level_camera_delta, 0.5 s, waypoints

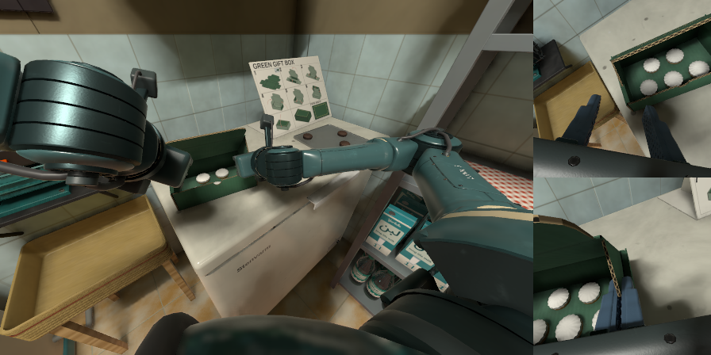R -54 271 421, -40 44 80, 90 1 44, 2. L -193 190 259, -33 67 66, 90 44 0, 50. Base. Camera 350, 0 63 78, 100 0 0

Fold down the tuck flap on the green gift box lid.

R501500501500500500498 L510460520477529520500 B500500500
